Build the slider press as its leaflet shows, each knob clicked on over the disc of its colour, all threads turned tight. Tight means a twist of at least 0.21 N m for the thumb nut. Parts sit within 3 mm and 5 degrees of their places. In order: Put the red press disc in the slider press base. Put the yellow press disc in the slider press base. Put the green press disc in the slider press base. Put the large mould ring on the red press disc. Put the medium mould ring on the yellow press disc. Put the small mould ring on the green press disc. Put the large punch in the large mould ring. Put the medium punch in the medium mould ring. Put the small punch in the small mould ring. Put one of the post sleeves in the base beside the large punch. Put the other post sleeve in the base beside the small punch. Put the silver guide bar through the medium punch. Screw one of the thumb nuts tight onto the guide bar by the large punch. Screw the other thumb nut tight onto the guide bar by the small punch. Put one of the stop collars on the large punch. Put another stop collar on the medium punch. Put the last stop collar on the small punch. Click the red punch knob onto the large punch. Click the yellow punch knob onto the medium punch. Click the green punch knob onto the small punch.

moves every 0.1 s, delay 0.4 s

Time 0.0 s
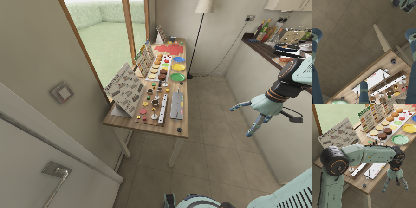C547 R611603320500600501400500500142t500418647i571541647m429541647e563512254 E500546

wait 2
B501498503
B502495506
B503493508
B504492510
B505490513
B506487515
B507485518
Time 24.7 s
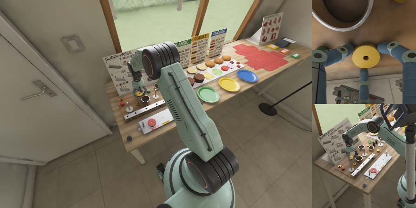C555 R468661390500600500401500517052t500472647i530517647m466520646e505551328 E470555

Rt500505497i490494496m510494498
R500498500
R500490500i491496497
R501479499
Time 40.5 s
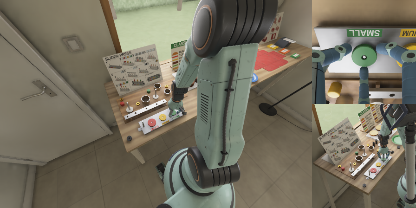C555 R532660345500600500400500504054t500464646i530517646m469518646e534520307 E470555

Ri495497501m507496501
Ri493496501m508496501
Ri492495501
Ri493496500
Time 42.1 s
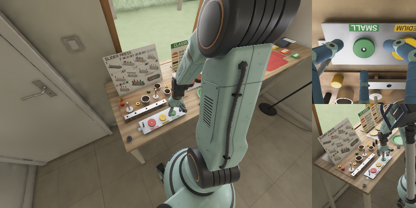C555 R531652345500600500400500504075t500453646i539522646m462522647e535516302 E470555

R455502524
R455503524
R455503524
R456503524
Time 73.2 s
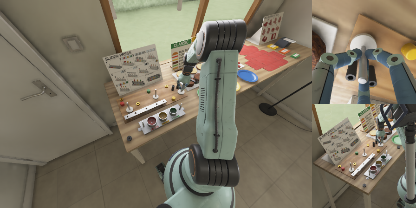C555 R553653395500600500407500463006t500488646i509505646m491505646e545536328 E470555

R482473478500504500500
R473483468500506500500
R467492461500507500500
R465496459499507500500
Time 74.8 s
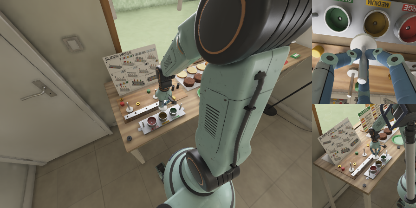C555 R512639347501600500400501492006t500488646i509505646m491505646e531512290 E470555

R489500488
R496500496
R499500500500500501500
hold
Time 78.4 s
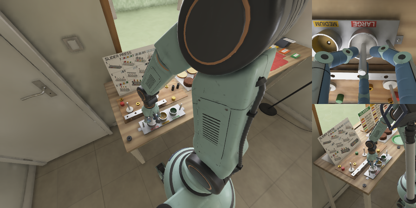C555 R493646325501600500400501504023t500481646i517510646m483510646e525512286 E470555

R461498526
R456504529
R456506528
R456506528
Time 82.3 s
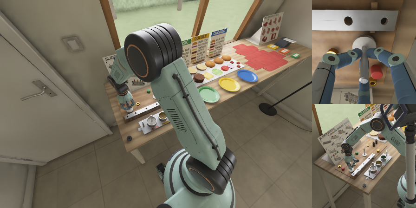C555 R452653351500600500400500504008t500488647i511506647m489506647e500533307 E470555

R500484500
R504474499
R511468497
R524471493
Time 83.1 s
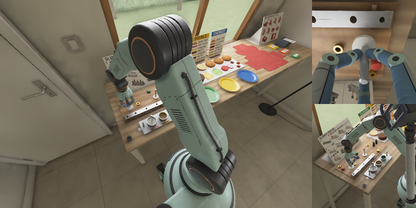C555 R454642351500600501400500504006t500489646i510506646m490506646e504527303 E470555

R552502485
R553502485
R552501486
R549501487
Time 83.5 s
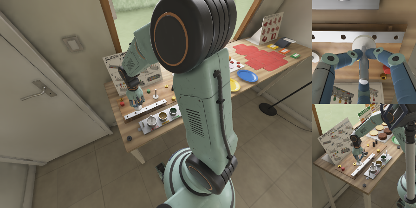C555 R470637346499600500400499504006t500489646i510506646m490506646e516518296 E470555

R545501487
R533501490
R521501494
R509500498
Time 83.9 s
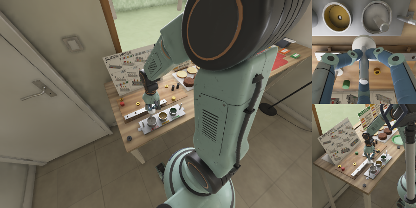C555 R497638339499600500400499504006t500489646i510506646m490506646e527512289 E470555

R502500500
hold
R500500500
R500500500
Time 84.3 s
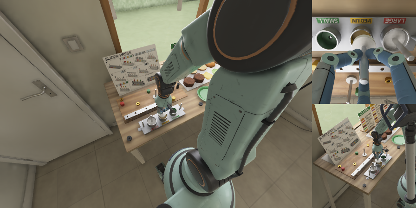C555 R512639335499600500400499504006t500489646i510506646m490506646e533509284 E470555

R500503501
R500507501
R501509501
R501509501
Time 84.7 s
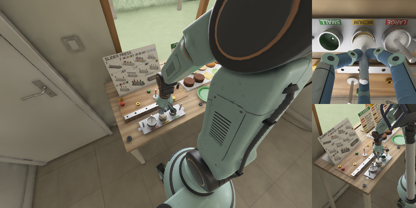C555 R512639335500600500400500504006t500489646i510506646m490506646e533509284 E470555

R500507501
R499507500
R500510499
R500513500
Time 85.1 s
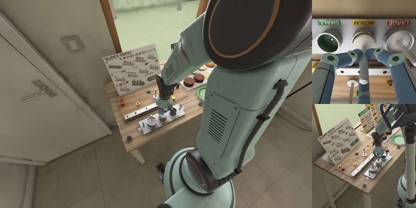C555 R513642335500600500400500504006t500489646i510506646m490506646e532510286 E470555

R500512500
R500509500
R500505500
hold
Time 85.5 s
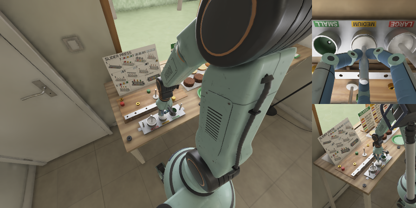C555 R513646335500600500400500504006t500489646i510506646m490506646e531511289 E470555

hold
Rt500506498i493495496m508496496
Rt500501500i499500500m501500500
Rt500498500i502501500m498501500
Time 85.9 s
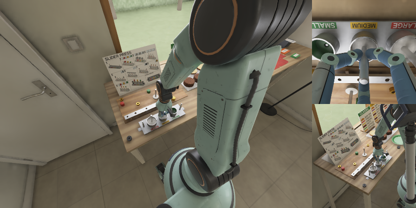C555 R513649335500600500400500504006t500489646i510506646m491505646e529513293 E470555

Rt500496500i503502500m496502500
Rt500493500i505503500m494503500
Rt500494500i505503500m494503500
hold
Rm498501500
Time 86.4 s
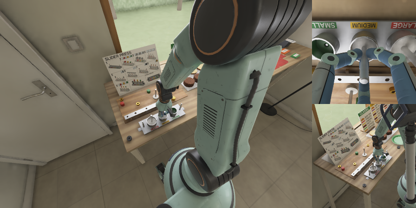C555 R513649335500600500400500504009t500488646i512506646m489506647e529513293 E470555

hold
hold
R500496500
R500489500
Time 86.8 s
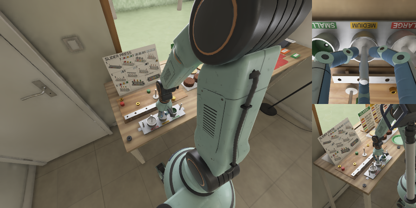C555 R513649335500600500400500504022t500481646i516509646m483509646e529513293 E470555

R500480500
R500472500
R500467501
R500465502
R497472513
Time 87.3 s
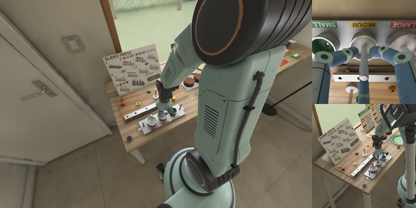C555 R513648335500600500400500504023t500480646i517510646m483510646e530512291 E470555

R492485531
R488498544
R487504550
R487506551
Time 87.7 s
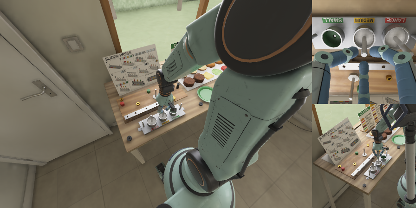C555 R512633335500600500400500504023t500480646i517510646m483510646e535508280 E470555

R487507551
R487507549
R487506547
R489505539
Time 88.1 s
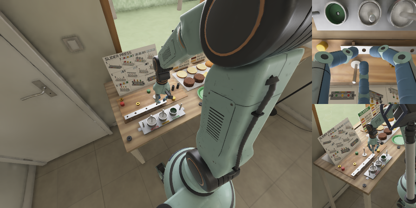C555 R508630352500600499400500504023t500480646i517510646m483510646e531512290 E470555

R493504526
R497502514
R499501505
hold
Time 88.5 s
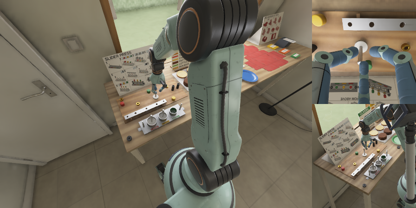C555 R502632374500600499400500504023t500480646i517510646m483510646e526521307 E470555

hold
R500506500
R500513500
R500521500
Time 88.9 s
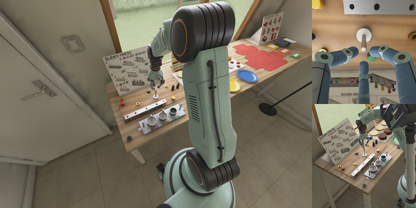C555 R500634382500600500400500504023t500480646i517510646m483510646e524525313 E470555

R500527500
R500531500
R500529500
R500522499
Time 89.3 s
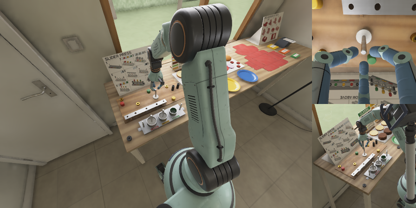C555 R500636382500600500400500504023t500480646i517510646m483510646e524526314 E470555

R500514499
R500507500
hold
hold
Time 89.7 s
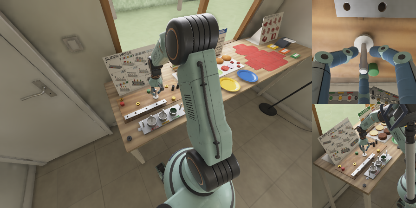C555 R500650382500600500400500504023t500480646i517510646m483510646e522531319 E470555

hold
Rt500504500i496498500m504498500
hold
Rt500504500m504498500
Rt500504500i496498500m504498500
Rt500504500i496498500m504498500
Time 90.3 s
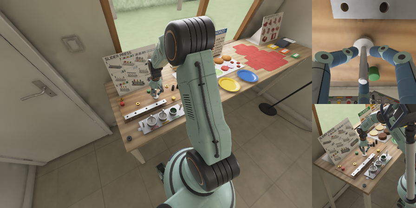C555 R500653382500600500400500504023t500481646i517510646m483510646e521533321 E470555

Rt500504500m504498500
Rt500504500i496498500m504497500
Rt500501499i498499499m503498498
Rt500506496i492495495m509495494
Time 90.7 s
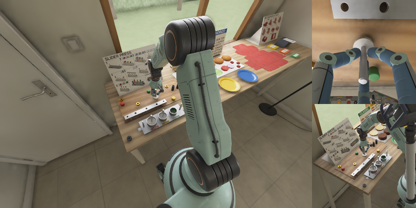C555 R500653382500600500400500504012t500486646i513507646m488507647e521533321 E470555

Rt500511494i486492491m515491490
Rt500512494i484491490m516491490
Ri485492491
R500496500t500508496i490495494m510494494
R500490500
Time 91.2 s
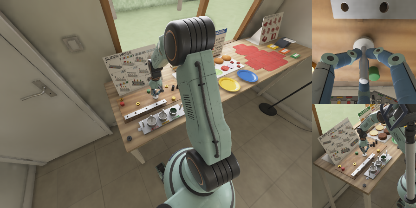C555 R500653382500600500400500504008t500488646i511506646m490506647e521533321 E470555

R502482497i490494494
R507474491
R515474483t500509496i488493493m512493493
R523480473t500510495i487492492m513492492
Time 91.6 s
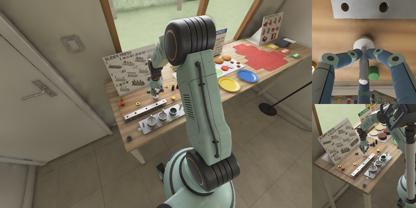C555 R500652382500600500400500504006t500488646i510506646m490506646e521533320 E470555

R528489466t500511494i485491491m515491491
R530495463
R531497462
R532498462
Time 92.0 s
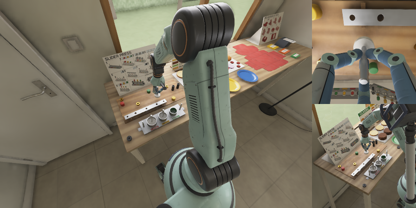C555 R505642376500600500400500504007t500488646i510506646m490506646e525526313 E470555

R531498463
R528498466
R523499472
R515499481t500509495i488493492m512492492
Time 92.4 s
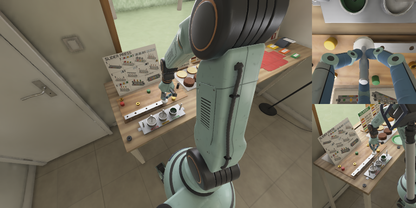C555 R518639360500600501400499504006t500489646i510505646m490506646e531517301 E470555

R508499490t500508496i489494494m510493494
R503500496t500510495i488493492m512492492
R501500500t500511494i486492491m514492491
Rt500512494m515491491
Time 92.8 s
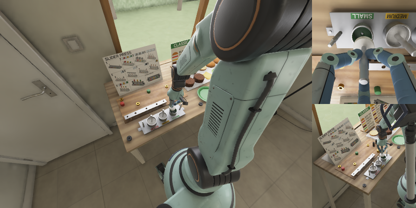C555 R530639346500600501400500504006t500489646i510505646m490506646e536511291 E470555

hold
R500502500
R500506500
R500508501
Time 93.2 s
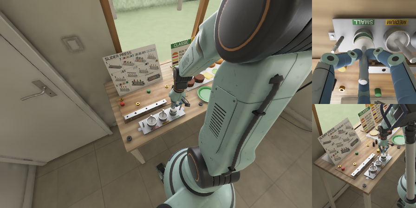C555 R531639345500600500400500504006t500488646i510505646m490505646e537510288 E470555

R500508501
R500508500
R500507500
R500508500
